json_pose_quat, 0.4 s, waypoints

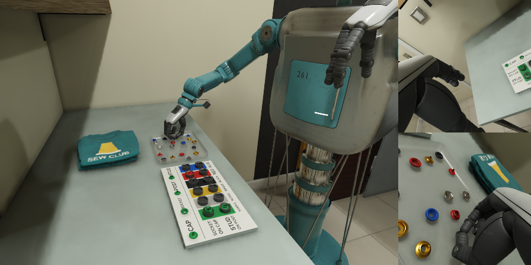R 452 -360 5, 3 1 -100, 100 6 3, 0, tips 18 38 107, 19 53 109, 7 43 74. L 398 222 349, 0 0 -100, -100 0 0, 96, tips 15 12 123, 21 -106 124, 4 -106 125. Base. Camera 866 431 429, -51 -76 -41, -83 56 0
{"right": {"position": [0.452, -0.360, 0.005], "rotation": [0.009, 0.685, 0.728, 0.013], "gripper": 0.000, "thumb": [0.018, 0.038, 0.107], "index": [0.019, 0.053, 0.109], "middle": [0.007, 0.043, 0.074]}, "left": {"position": [0.398, 0.222, 0.349], "rotation": [0.000, 0.707, -0.707, 0.000], "gripper": 0.096, "thumb": [0.015, 0.012, 0.123], "index": [0.021, -0.106, 0.124], "middle": [0.004, -0.106, 0.125]}, "base": [0.000, 0.000, 0.000]}

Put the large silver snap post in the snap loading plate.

{"right": {"position": [0.458, -0.332, 0.035], "rotation": [0.011, 0.679, 0.734, 0.017], "thumb": [0.018, 0.040, 0.105], "index": [0.020, 0.050, 0.106], "middle": [0.007, 0.043, 0.069]}}
